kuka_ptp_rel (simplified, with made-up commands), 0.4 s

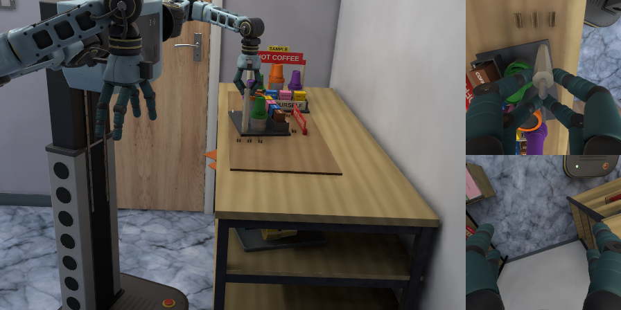R joints -49 80 75 124 99 -115 -63, 318 -410 309, 0 0 -100, 0 100 0, 112, tips 19 -66 131, 19 66 131, -19 66 131, -19 -66 131. L joints 79 111 -86 131 -91 83 -141, 292 425 172, -1 1 -100, -95 -32 0, 16, tips 19 16 130, 19 -17 131, -19 -5 130, -19 4 130. Torso joints 778. Base. Camera 800 -1176 619, -30 87 -39, 94 35 6

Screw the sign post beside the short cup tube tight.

L: PTP_REL {A1 -0.18, A2 0.28, A3 0.09, A4 -0.03, A5 0.13, A6 -0.56, A7 -1.92}
L: GRIP(0.9)
